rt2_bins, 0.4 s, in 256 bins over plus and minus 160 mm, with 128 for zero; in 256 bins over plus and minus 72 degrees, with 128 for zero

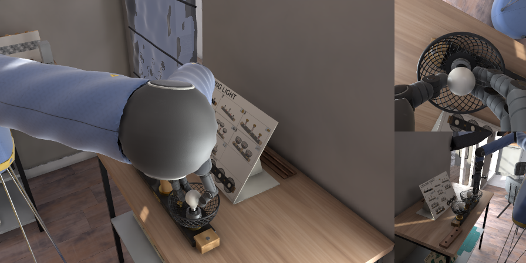R 565 -395 132, 1 0 -100, -38 93 0, 35, tips 0 -30 177, 15 29 178, -15 27 178. Base. Camera 179 -1085 877, 42 72 -55, 86 -51 -2

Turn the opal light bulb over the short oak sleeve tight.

0 127 127 128 128 129 54 221 128 128 128 128 128 128 128 128 128 128 128 128
